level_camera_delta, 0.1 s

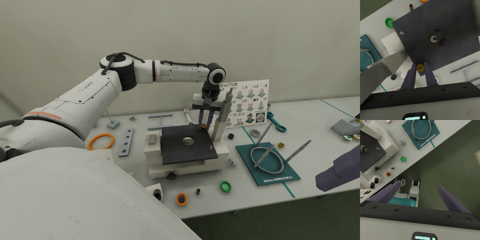R 288 200 36, 0 100 0, 81 0 -59, 128. L 117 419 416, -1 100 0, -98 -1 18, 26. Base. Head 36 42. Camera 1360, 0 67 74, 100 0 0

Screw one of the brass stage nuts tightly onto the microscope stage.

R500500500 L500500500500477500515 B500500500
